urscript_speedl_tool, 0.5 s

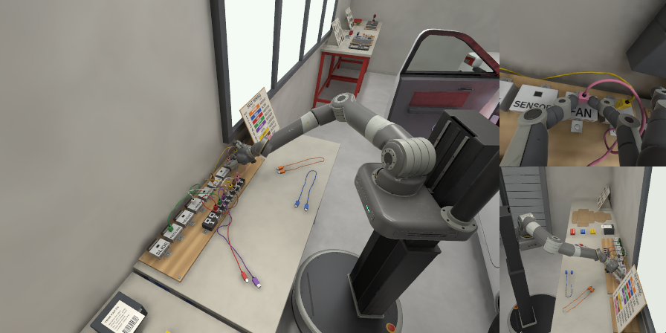R -113 885 1090, -66 63 41, 39 -19 90, 16, tips 0 -20 175, 30 118 162, 0 19 178, -30 119 162. Base. Camera 951, 0 65 76, 100 1 0

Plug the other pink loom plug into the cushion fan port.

speedl(in_tool([-0.012, -0.001, -0.054, -0.08, -0.02, 0.07]), a=5)
rq_move(213)
set_thumb([0.000, -0.007, 0.001])
set_index([0.000, 0.003, -0.003])
set_middle([0.000, 0.002, 0.000])
set_ring([0.000, 0.003, -0.002])
set_base([0.000, 0.000, 0.000])
